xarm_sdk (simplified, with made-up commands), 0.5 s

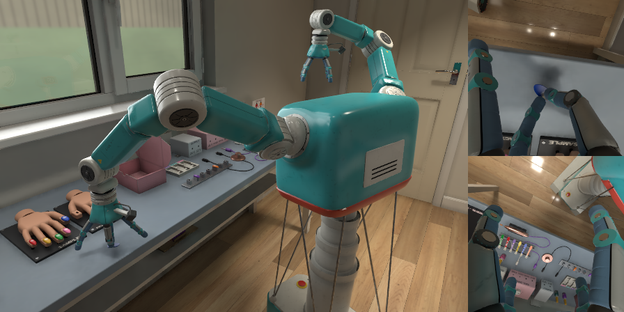R 328 -186 372, 0 0 -100, 0 100 0, 126, tips 0 -73 123, 72 0 123, 0 72 123, -72 0 123. L 204 696 30, 0 1 -100, -95 30 1, 3, tips 0 6 123, 87 0 117, 0 -10 124, -80 0 120. Base. Camera -557 834 560, 76 -53 -37, -57 -82 0
right.set_servo_cartesian([328.3, -185.6, 372.4, 180.0, 0.2, 179.9])
right.set_gripper_position(850)
right.move_thumb(0.0, -72.6, 123.2)
right.move_index(72.4, 0.0, 123.3)
right.move_middle(0.0, 72.4, 123.3)
right.move_ring(-72.4, 0.0, 123.3)
left.set_servo_cartesian([203.9, 695.9, 30.3, 179.6, 0.3, -107.3])
left.set_gripper_position(20)
left.move_thumb(0.0, 6.3, 123.5)
left.move_index(86.5, 0.0, 116.5)
left.move_middle(0.0, -10.0, 124.2)
left.move_ring(-79.6, 0.0, 120.0)
base.move(0.0, 0.0, 0.0)

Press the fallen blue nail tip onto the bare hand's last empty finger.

right.set_servo_cartesian([328.3, -185.6, 372.4, 179.9, 0.2, 179.9])
left.set_servo_cartesian([223.4, 628.6, 31.3, 179.6, 0.1, -128.2])
left.set_gripper_position(0)
left.move_thumb(0.0, 0.6, 120.3)
left.move_index(86.5, 0.0, 116.7)
left.move_middle(0.0, 0.8, 118.7)
left.move_ring(-79.3, 0.0, 120.2)
